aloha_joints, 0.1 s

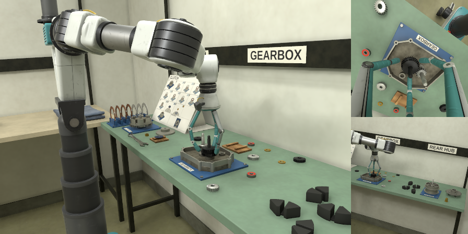R joints 70 70 -89 131 72 -81 -30, 424 -294 66, 0 0 -100, -4 100 0, 64, tips 0 -38 200, 33 20 200, -33 20 199. Torso joints 396. Base. Camera -118 -1145 416, 43 88 -22, 89 -45 -6
[1.222, 1.227, -1.561, 2.290, 1.250, -1.407, -0.520, 0.36, 0.000, -0.038, 0.200, 0.033, 0.020, 0.200, -0.033, 0.020, 0.199, 0.396, 0.000, 0.000, 0.000]

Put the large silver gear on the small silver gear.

[1.257, 1.240, -1.533, 2.312, 1.300, -1.446, -0.522, 0.36, 0.000, -0.038, 0.200, 0.033, 0.020, 0.200, -0.033, 0.020, 0.199, 0.396, 0.000, 0.000, 0.000]
